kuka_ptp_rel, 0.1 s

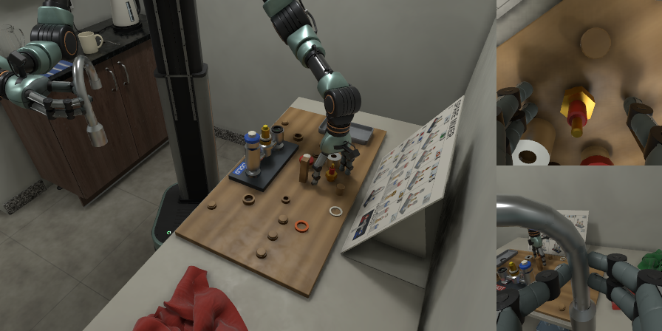R joints 30 3 74 81 -85 14, 605 -31 367, 14 97 -17, 99 -15 0, 13, tips 0 -15 144, 12 15 145, -12 14 145. L joints 15 34 55 34 -75 99, 444 536 41, 0 0 -100, 48 -88 0, 90, tips 0 55 151, 12 -55 152, -12 -51 152. Torso joints 930. Base. Camera 1230 348 717, -77 -5 -64, -4 100 -3

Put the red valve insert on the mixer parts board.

R: GRIP(0.0)
L: PTP_REL {A1 -0.04, A2 0.01, A3 0.07, A4 0.01, A5 -0.01, A6 0.03}
L: GRIP(126.1)
L: SET_thumb({thumb_x 0.0, thumb_y 2.5, thumb_z -0.6})
L: SET_index({index_x 0.0, index_y -6.4, index_z -1.8})
L: SET_middle({middle_x 0.0, middle_y -7.9, middle_z -1.8})
